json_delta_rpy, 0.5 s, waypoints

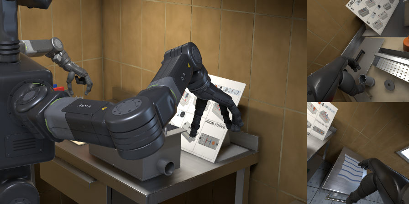R 427 -332 275, 0 0 -100, 100 0 0, 96, tips 15 -12 123, 21 106 124, 4 106 125, -13 107 122, -28 104 102. L 449 670 121, 0 0 -100, -95 32 0, 46, tips 15 -16 124, 24 -77 125, 7 -78 125, -10 -40 66, -21 -39 60. Base. Camera -317 -1337 723, 47 83 -29, 87 -49 1

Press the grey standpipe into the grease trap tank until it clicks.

{"right": {"position": {"x": 0.4, "y": -0.1, "z": -0.3}, "thumb": {"thumb_x": -0.1, "thumb_y": 0.0, "thumb_z": 0.0}}, "left": {"position": {"x": -2.1, "y": 1.1, "z": -27.2}, "grip": 0.43, "thumb": {"thumb_x": 0.0, "thumb_y": -1.1, "thumb_z": 0.0}, "index": {"index_x": 0.0, "index_y": 1.0, "index_z": 0.0}, "middle": {"middle_x": 0.0, "middle_y": 1.0, "middle_z": 0.0}, "ring": {"ring_x": -1.0, "ring_y": 0.0, "ring_z": 0.0}, "little": {"little_x": 0.0, "little_y": 1.0, "little_z": 0.0}}, "base": {"forward": 0.1, "left": -0.1, "turn_left": 0.0}}
